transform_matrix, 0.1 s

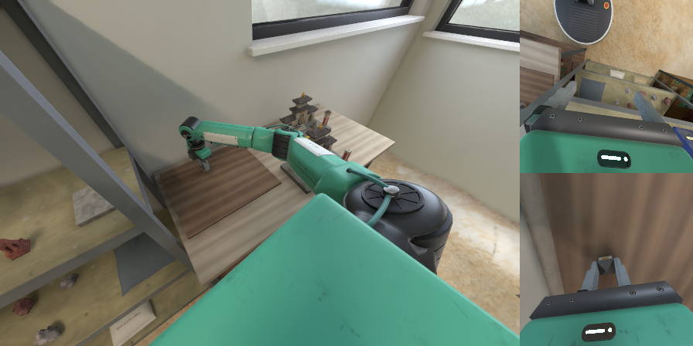R 716 -230 885, 0 0 -100, -99 -14 0, 29. L 316 280 1221, -1 0 -100, 0 100 0, 110. Base. Head -41 48. Camera 115 -51 1477, 50 -44 -75, -66 -75 0
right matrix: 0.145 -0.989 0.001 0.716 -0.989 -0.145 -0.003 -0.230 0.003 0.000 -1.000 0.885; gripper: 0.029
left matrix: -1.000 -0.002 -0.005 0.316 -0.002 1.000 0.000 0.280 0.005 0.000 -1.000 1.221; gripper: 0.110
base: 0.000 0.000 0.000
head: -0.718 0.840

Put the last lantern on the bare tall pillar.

right matrix: 0.136 -0.991 -0.001 0.704 -0.991 -0.136 -0.004 -0.241 0.003 0.001 -1.000 0.917; gripper: 0.000
left matrix: -1.000 -0.002 -0.005 0.316 -0.002 1.000 0.001 0.280 0.005 0.001 -1.000 1.222
